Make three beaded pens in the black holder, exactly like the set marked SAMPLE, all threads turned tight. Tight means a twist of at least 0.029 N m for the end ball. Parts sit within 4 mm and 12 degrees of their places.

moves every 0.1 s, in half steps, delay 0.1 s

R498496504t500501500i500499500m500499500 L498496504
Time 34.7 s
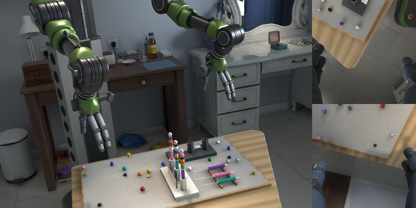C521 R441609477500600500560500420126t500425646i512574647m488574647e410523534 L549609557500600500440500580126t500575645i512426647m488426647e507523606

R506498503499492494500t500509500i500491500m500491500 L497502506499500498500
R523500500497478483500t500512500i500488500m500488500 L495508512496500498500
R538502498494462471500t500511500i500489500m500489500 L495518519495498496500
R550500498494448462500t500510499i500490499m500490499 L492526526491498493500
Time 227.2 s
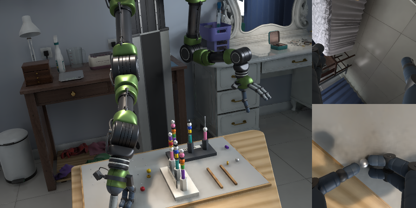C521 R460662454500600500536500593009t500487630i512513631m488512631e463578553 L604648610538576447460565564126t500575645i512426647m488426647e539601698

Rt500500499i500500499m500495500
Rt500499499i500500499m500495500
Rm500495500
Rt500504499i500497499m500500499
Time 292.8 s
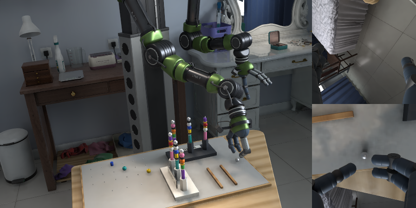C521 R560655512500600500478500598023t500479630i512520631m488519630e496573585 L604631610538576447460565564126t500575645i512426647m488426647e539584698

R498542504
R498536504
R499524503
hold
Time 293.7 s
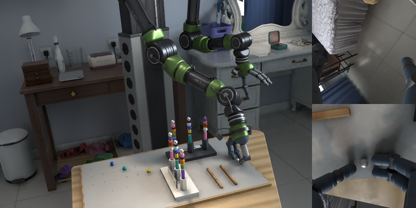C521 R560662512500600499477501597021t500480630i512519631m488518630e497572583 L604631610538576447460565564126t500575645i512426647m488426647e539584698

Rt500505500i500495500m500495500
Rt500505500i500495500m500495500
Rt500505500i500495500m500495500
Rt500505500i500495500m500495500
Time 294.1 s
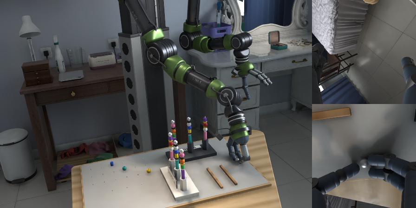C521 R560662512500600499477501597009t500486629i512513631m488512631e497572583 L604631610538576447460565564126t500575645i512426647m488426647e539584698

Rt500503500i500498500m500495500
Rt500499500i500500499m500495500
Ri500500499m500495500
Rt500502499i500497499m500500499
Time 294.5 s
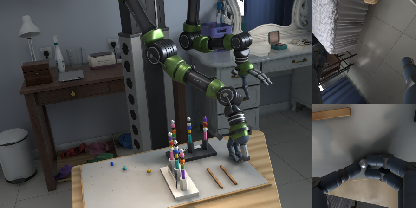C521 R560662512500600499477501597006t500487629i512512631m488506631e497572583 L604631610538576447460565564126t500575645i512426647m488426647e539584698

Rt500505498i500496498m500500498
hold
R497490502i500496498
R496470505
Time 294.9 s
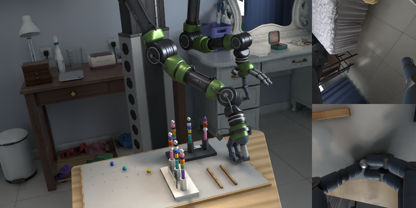C521 R560662512500600500477500597003t500488629i512512631m488506629e497572583 L604631610538576447460565564126t500575645i512426647m488426647e539584698

R487442510500502500500
R477412520
R464390533500502500500
R451376543500502500500
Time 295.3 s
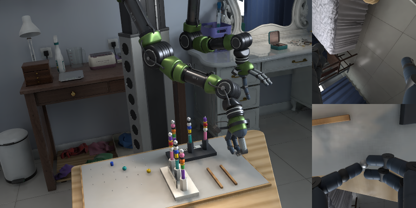C521 R558653513500600499478501598003t500489629i512512631m488506629e494575587 L604631610538576447460565564126t500575645i512426647m488426647e539584698

R443368550500502500500
R438366553500504500500
R432374559
R425390565501504502500
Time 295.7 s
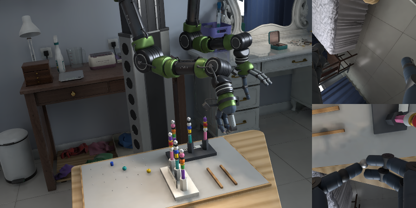C521 R549631522501600499480501598003t500489629i512512631m488506629e481582598 L604631610538576447460565564126t500575645i512426647m488426647e539584698

R424416568
R428446563
R445472549503502501500
R464488530
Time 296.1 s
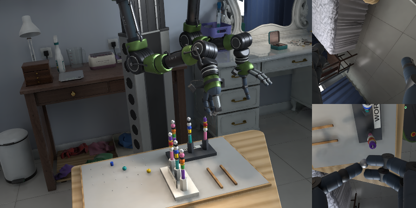C521 R539621530501600499481501598003t500489629i512512631m488506629e475584605 L604631610538576447460565564126t500575645i512426647m488426647e539584698

hold
hold
hold
hold
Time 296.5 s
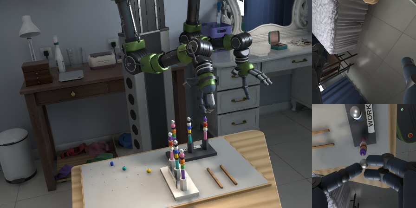C521 R536621533500600500482500598003t500489629i512512631m488506629e471585608 L604631610538576447460565564126t500575645i512426647m488426647e539584698

hold
R495508499
R491516496
R491522496
R492522498
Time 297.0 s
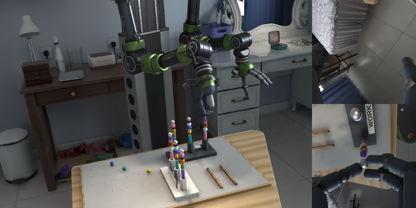C521 R535622532500600500482500598003t500489629i512512631m488506629e471585608 L604631610538576447460565564126t500575645i512426647m488426647e539584698

R494518501
R493514504
hold
R497504502498504501500
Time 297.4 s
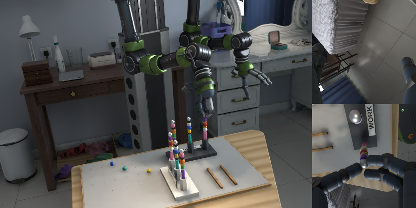C521 R535625533500600500482500598003t500489629i512512631m488506629e470585609 L604631610538576447460565564126t500575645i512426647m488426647e539584698

R498500501498524501500
R499500498500548500500
R499500498500570500500
R498500497499586498500
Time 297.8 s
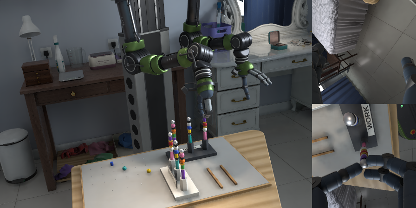C521 R534625532500600500501500600003t500489629i512512631m488506629e472585607 L604631610538576447460565564126t500575645i512426647m488426647e539584698

R498498497499594498500
R497498495498598501500
R497498495498600501500
R495498496498600501500
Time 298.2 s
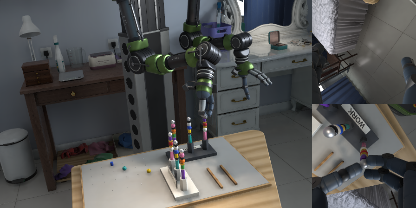C521 R534625532500600499549500587003t500489629i512512631m488506629e478583603 L604631610538576447460565564126t500575645i512426647m488426647e539584698

R496500498500594500500
R496498498500584500500
R496498498501560502500
hold
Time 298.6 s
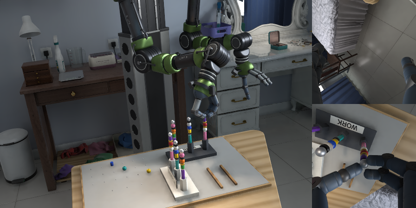C521 R534625531500600499583500556003t500489629i512512631m488506629e483581598 L604631610538576447460565564126t500575645i512426647m488426647e539584698

hold
R498500501500504500500t500502499i500495497
hold
hold
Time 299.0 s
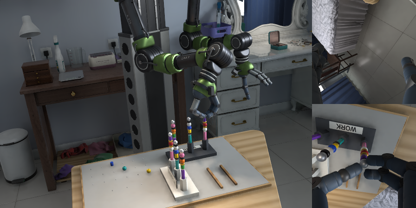C521 R534625531500600499586501551003t500488629i512512630m488506629e484581597 L604631610538576447460565564126t500575645i512426647m488426647e539584698

Ri500496498
Rt500501500i500499500
Rt500499500i500501500m500501500
Rt500498500i500502500m500502500
Rt500496500i500503500m500504500
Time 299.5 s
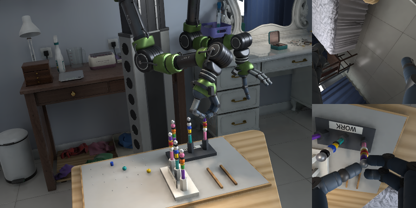C521 R534625531500600499586501551005t500487629i512513631m488507629e484581597 L604631610538576447460565564126t500575645i512426647m488426647e539584698

Rt500495500i500504500m500505500
Rt500493500i500507500m500510501
Ri500505500m500509501
Ri500503500m500507501
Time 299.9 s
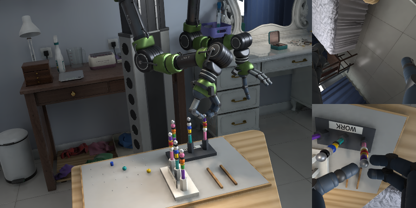C521 R534625531500600499586501551019t500481629i512519631m488516629e484581597 L604631610538576447460565564126t500575645i512426647m488426647e539584698

Rm500504501
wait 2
R498496501
R498484501
R498472501
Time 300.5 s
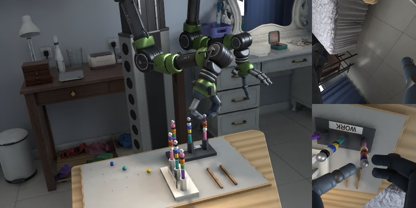C521 R534625531500600499586501551023t500479629i512520631m488519630e484581597 L604631610538576447460565564126t500575645i512426647m488426647e539584698

R498464501
R498464501
R498474501
R498484501
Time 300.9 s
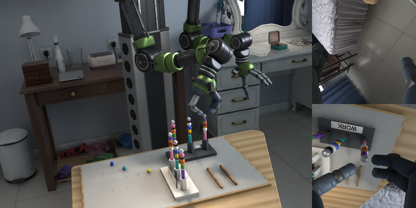C521 R534620531500600499586501551023t500479629i512520631m488519630e485581596 L604631610538576447460565564126t500575645i512426647m488426647e539584698

hold
hold
hold
hold
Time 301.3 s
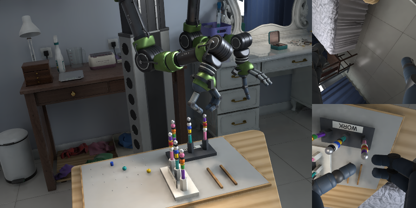C521 R534619531500600499586501551023t500479629i512520631m488519630e485581596 L604631610538576447460565564126t500575645i512426647m488426647e539584698

Rt500498503i500502503m500502503
Rt500486512i500513511m500514511
Rt500466518i500533517m500533517
Rt500455513i500542513m500542513
Rt500461505i500537506m500537506
Ri500521500m500521500
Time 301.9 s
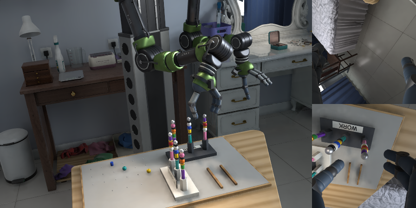C521 R534619531500600499586501551097t500441647i512556648m488556648e485581596 L604631610538576447460565564126t500575645i512426647m488426647e539584698

Rt500490498i500513498m500513498
hold
Ri500504499
R499496503 L498494501
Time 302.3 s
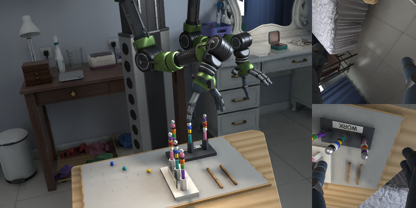C521 R534619531500600499586501551126t500426646i512573647m488572647e485581596 L604631610538576447460565564126t500575645i512426647m488426647e539584698

R499484503e500486500 L498484501e502486499
R499468503e500468500 L498468501e502470499
R498450501e502452499 L498450501e502454499
R498434501e503444498 L498434501e501446497
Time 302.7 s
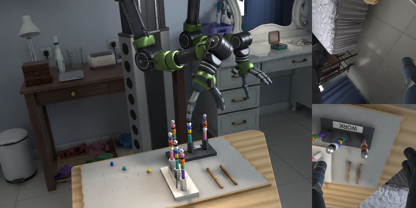C521 R534617531500600499586501551126t500425645i512574647m488574646e485579596 L604629610538576447460565564126t500575645i512426647m488426647e539582698

R498430501e503442498 L498430501e501444497
R498434501e502442499 L498434501e501444497
R498440501e502442499 L498440501e502444499
R498444501e500442500 L499444503e502442499
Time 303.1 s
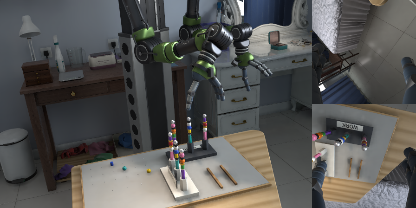C521 R534606531500600499586501551126t500425645i512574647m488574646e485568596 L604618610538576447460565564126t500575645i512426647m488426647e539572698

R498442501e500442500 L499442503e502442499
R498442501e500442500 L499444503e502442499
R498442501e500442500 L498442501e502442499
R498448501e500442500 L498448501e502442499
